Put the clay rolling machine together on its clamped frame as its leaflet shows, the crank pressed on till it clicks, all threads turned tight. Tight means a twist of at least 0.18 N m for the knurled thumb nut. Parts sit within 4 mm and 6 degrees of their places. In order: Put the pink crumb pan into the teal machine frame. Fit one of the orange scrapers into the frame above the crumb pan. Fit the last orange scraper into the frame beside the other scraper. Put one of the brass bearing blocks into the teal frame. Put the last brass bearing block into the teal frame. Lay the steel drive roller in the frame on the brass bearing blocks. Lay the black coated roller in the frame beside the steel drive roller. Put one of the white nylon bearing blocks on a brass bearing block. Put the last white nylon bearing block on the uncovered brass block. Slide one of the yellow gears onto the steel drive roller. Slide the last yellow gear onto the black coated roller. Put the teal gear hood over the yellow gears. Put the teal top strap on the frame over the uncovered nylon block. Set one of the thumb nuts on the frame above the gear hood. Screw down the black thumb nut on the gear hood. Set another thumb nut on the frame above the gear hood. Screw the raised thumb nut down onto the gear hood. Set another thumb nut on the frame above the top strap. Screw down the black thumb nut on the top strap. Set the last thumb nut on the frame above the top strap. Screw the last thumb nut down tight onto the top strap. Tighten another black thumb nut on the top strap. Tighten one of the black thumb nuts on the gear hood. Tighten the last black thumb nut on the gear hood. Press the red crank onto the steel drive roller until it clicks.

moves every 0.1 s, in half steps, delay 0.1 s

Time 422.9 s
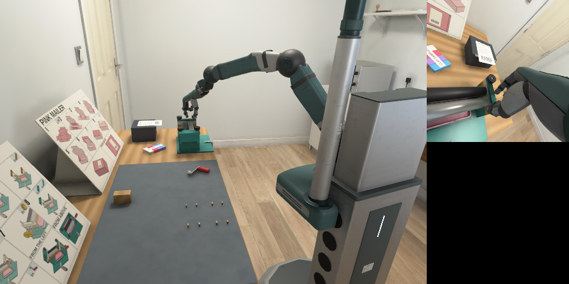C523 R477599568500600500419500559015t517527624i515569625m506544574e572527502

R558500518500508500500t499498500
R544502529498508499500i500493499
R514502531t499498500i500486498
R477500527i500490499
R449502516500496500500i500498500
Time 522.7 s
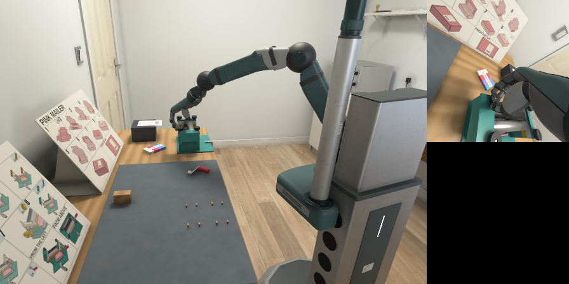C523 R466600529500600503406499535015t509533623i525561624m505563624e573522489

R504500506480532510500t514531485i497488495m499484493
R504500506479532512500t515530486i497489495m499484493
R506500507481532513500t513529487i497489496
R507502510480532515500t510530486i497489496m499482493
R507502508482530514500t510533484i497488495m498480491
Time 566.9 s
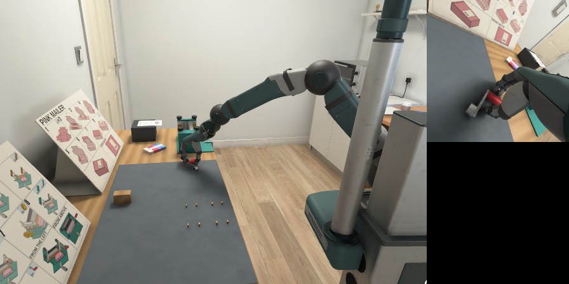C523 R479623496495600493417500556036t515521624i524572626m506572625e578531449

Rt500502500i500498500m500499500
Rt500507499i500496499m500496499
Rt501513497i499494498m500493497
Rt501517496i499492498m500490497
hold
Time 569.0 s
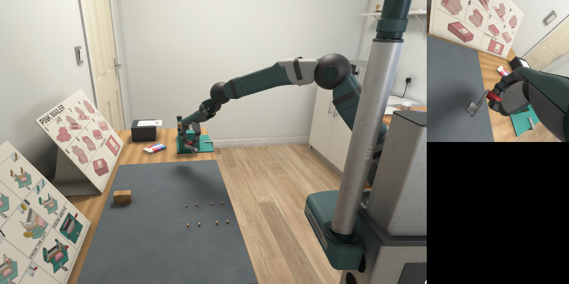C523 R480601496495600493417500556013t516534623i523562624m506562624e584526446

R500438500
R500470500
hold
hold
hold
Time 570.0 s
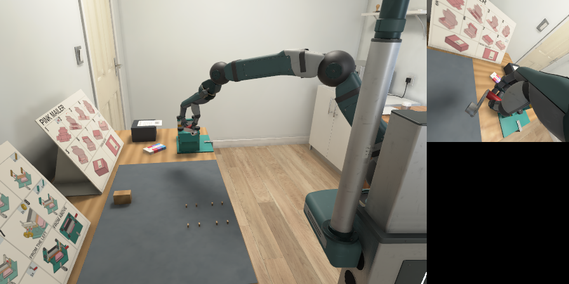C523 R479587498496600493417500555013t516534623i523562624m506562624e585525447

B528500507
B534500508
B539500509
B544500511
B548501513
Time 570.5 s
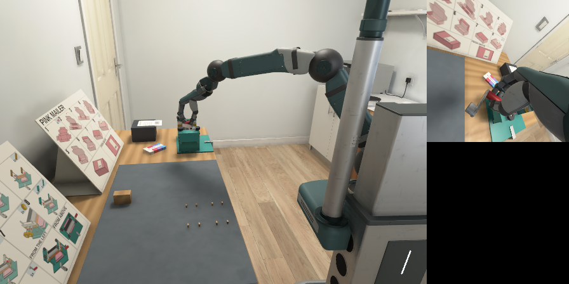C523 R476587511496600493415500553013t516534623i523562624m506562624e584525462

B553501514
B557501513
R502500501 B560501513
B563501515
B567501516
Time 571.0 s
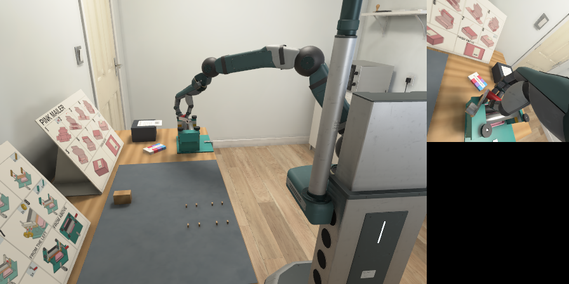C523 R469587533496600493413500548013t516534623i523562624m506562624e580525488

B570501517
B572501517
B573501518
B574501518
B576501519
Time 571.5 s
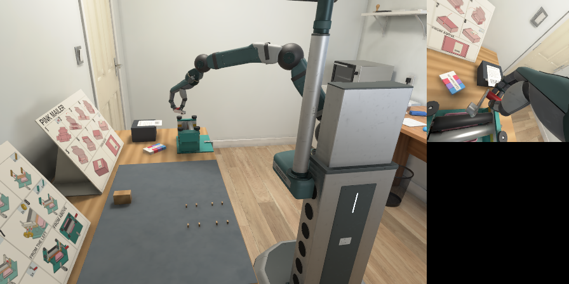C523 R460587560497600493410500543013t516534623i523562624m506562624e573525522

B576501519
B575502519
B575502519
B574501517
B573501515
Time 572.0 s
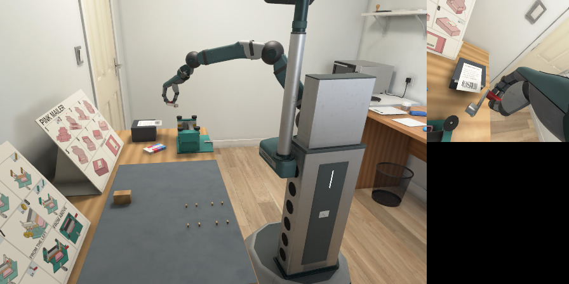C523 R447587588497600493407500536013t516534623i523562624m506562624e563525558

B571501517
B568501518
R500500500 B565501516
B562501515
B559501514
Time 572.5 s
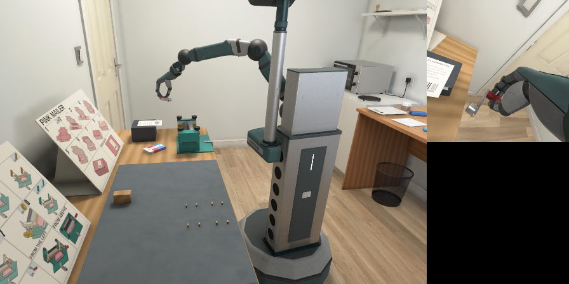C523 R435587613498600492405500530013t516534623i523562624m506562624e552525591

B555501513
B551501512
B546501511
Rt500512496m500493497 B541501510
B536501508
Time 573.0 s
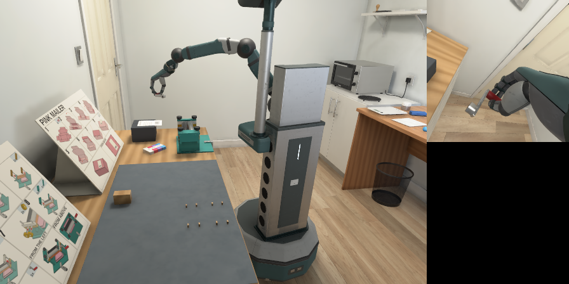C523 R423587632498600492403500525013t516534623i523562624m506562624e540525619

B531501506
B526500505
B520500503
B514500503
B508500503
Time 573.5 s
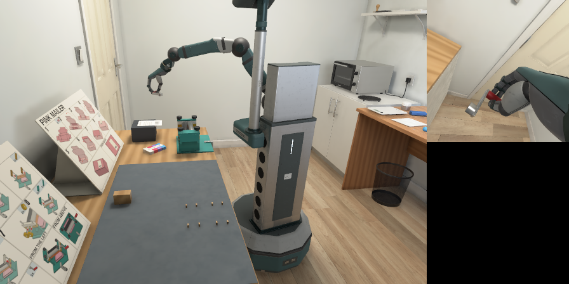C523 R418587642498600492403500524013t516534623i523562624m506562624e535525631

hold
hold
R519498460499494497500 B500500500
R537500420498488495500
R549498404499484493500
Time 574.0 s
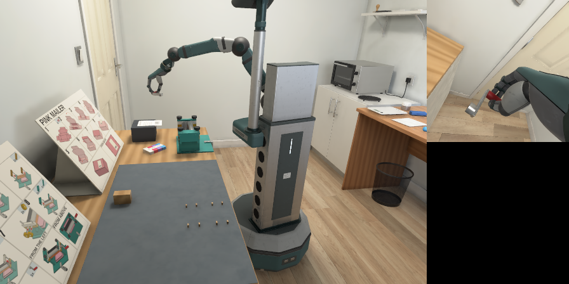C523 R421587634500600492402502520013t516534623i523562624m506562624e538522629

R551498405499484493500
R553498406499484493500
R557498407499484493500
R562498410499484493500
R566500411500484491500
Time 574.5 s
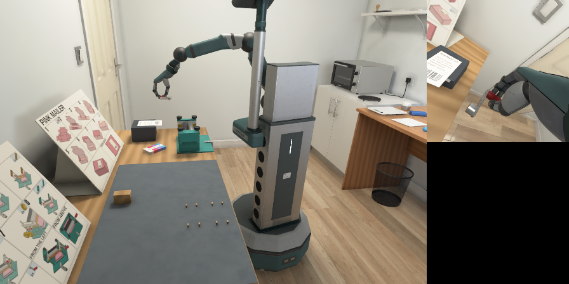C523 R436587610507599492400508505013t516534623i523562624m506562624e549517623

R571500414500484491500
R573500419500484491500
R576502423500484491500
R573508428501484494500
R552530449500488496500
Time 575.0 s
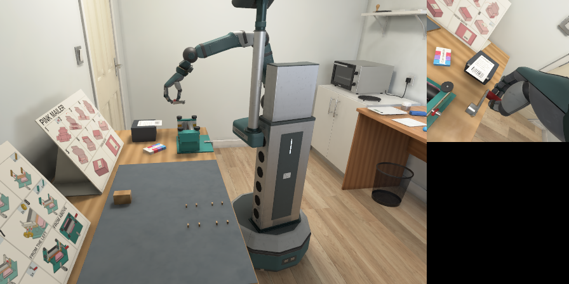C523 R454587592515599494401514491013t516534623i523562624m506562624e558514620

R527550475
R508564488499498497500
R503566495
R501566498
R500562500
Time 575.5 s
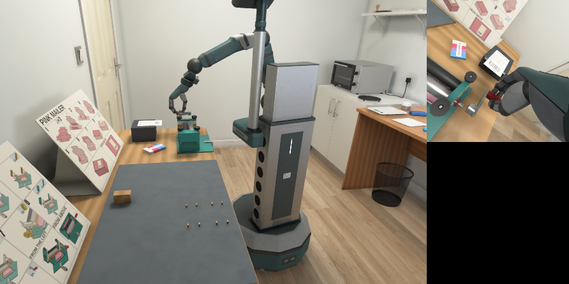C523 R459602587517598495402516487013t516534623i523562624m506562624e559514619

R500542500500500500500
R502520501
R502508501
hold
hold
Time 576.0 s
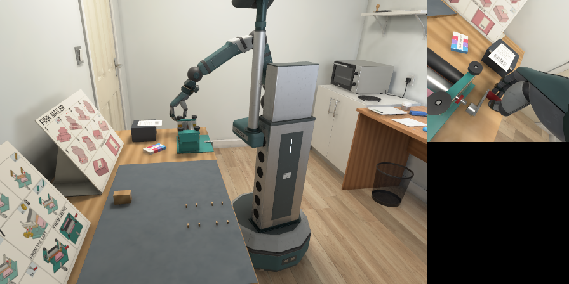C523 R459610587517598495402516487013t516534623i523562624m506562624e555515618

hold
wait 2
R499500493499502497500
R497500488498502495500
R497500488
R500498491
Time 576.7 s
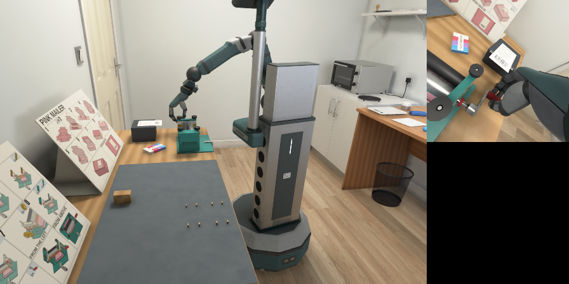C523 R459610585519598494402518488013t516534623i523562624m506562624e554515617

R501500494
R500502496500498500500
hold
R501502498
R501500498
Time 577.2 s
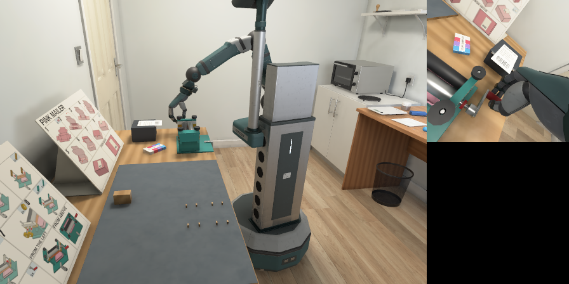C523 R459610584519598494403518487013t516534623i523562624m506562624e553516617

R499498497
hold
R501498498
R502498496
R502500496
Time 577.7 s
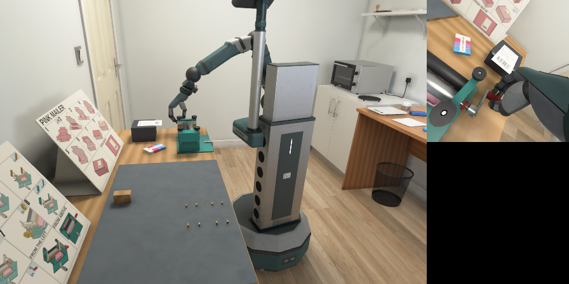C523 R459610583519598494403518487013t515534623i523562624m506562624e553516617

R504500497500498500500
R504500497
hold
Rt502512496i499495499m500492497
hold
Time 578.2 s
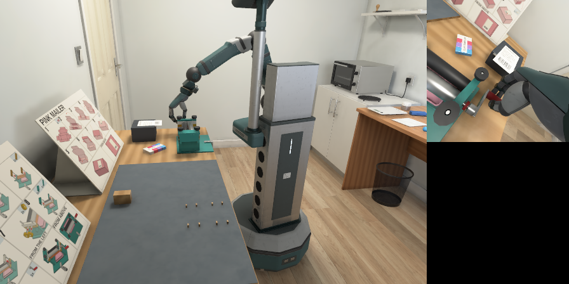C523 R459610583519598494403518486013t516534623i523562624m507562624e554516617

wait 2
Rt502523491i499489496m499488494
R501500498t504534483i498482493m498482491
R501500494t504535482
R502498490500498500500t504535482i497482493m498481491
R501498487t504534483
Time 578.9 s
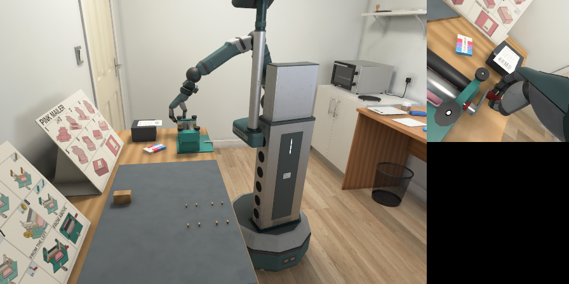C523 R459610582519598494403518486011t516535623i524561625m506561624e553516616

R501498487500496500500t504531485i497483494m499482491
R501500487t504528487i499486495m500484492
R503500484500498500500t504525489i499488495m501486493
Rt505522491i500489496m502487494
Rt505520493i499490497m500489495
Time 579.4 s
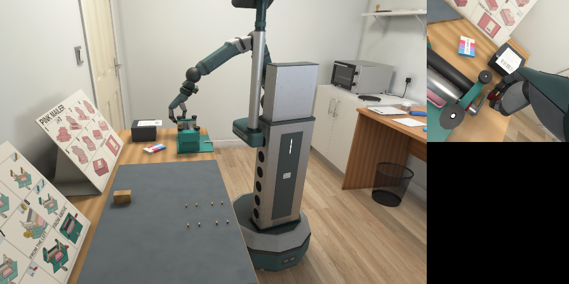C523 R459610581519598495403518484011t513535623i523561625m505561624e553516616

R503500493t506519493i499491497
R503500499t506518494m499490496
R501500503500502500500t507517494i499492497m500491496
R502498505
R500498509500502500500t506519493m500490495
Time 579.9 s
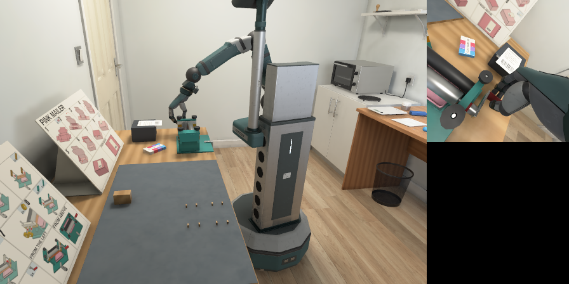C523 R460610581519598494403518485012t514534623i523561625m506561624e553516616

R500500509500502500500t506521492i499490497m500489495
R499500506t505523491
R499500506t506525490i498488496m499487494
Rt505524490i498488496
Rt505523491m498488495
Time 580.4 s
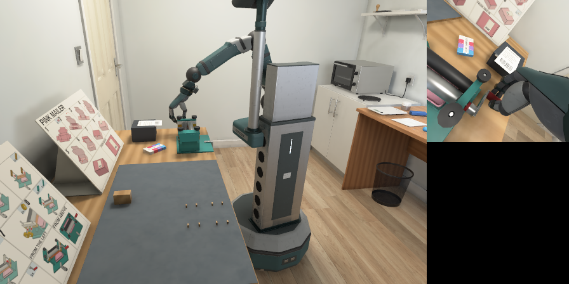C523 R460610582519598494403518485012t515534623i523561625m507561624e553516616

Rt505521492i499489497
R499498502i499490496m499489495
Rt505519493i499491497m500490495
R501500498t505517494i499492497m500491496
R502500496t505516495
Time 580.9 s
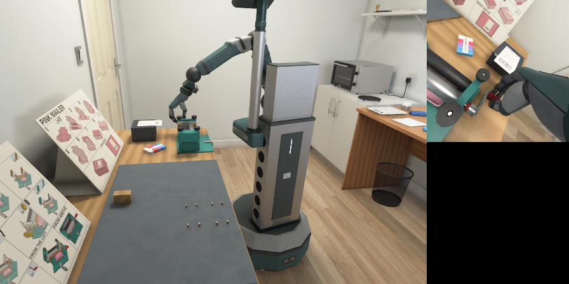C523 R459610582519598494403518485012t515534623i523561625m507561624e553516616

hold
R501498498t504512496i499494498m499494497
Rt501504499i499498499m500498499
Rt500499500i500501500m500501500
Rt500497500i500503500m500503500
Rt500495500i500505500m500505500
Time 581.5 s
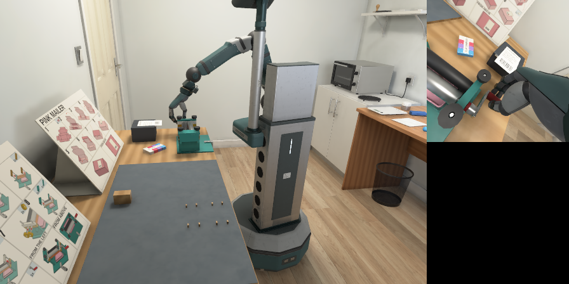C523 R460610581519598494403518485014t515533624i523562625m507562625e553516616

Rt501490500i500510500m500510500
Ri500508500m500508500
Ri500505500
Rt500498500
Rm500500501
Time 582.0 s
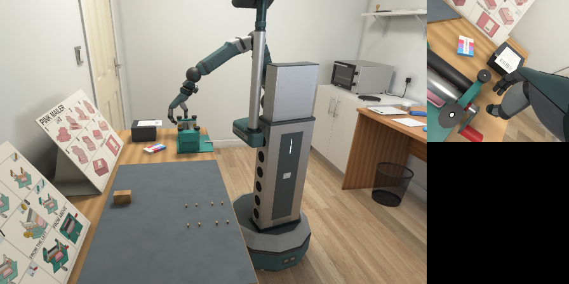C523 R460610581519598494403518485034t515522624i524571625m507572625e553516616

R499498502
R499482506
R499464513500502500500
R501454516
R504452520500504500500
